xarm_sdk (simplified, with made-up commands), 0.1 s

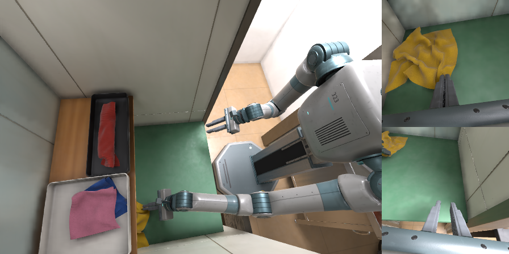R 464 -158 934, 67 -6 -74, -9 -100 0, 26. L 825 189 818, 68 0 -73, 0 -100 0, 2. Base. Camera 723 210 1850, -16 -38 -91, -98 14 12
right.set_servo_cartesian([464.0, -157.7, 933.7, -179.7, -42.0, -5.2])
right.set_gripper_position(170)
left.set_servo_cartesian([825.1, 189.5, 818.1, 179.7, -43.0, 0.0])
left.set_gripper_position(11)
base.move(0.0, 0.0, 0.0)

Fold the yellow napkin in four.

right.set_servo_cartesian([464.4, -157.8, 933.3, -179.7, -41.9, -5.3])
left.set_servo_cartesian([817.9, 182.4, 819.8, 179.8, -42.4, 0.0])
left.set_gripper_position(19)
base.move(0.1, -0.1, 0.0)
